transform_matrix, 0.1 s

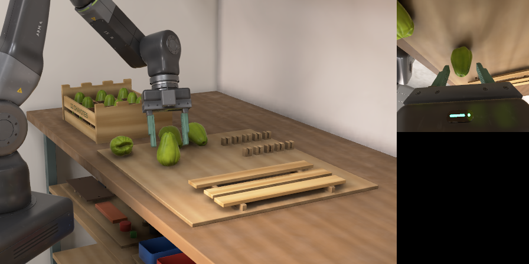R 326 -290 70, -31 -24 -92, 59 -81 1, 65. Camera -1004 -939 505, 88 38 -27, 40 -92 1
matrix: 0.747 0.586 -0.314 0.326 0.533 -0.810 -0.243 -0.290 -0.397 0.015 -0.918 0.070; gripper: 0.065

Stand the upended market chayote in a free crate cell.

matrix: 0.962 0.243 -0.124 0.329 0.239 -0.970 -0.042 -0.287 -0.130 0.011 -0.991 0.073; gripper: 0.061
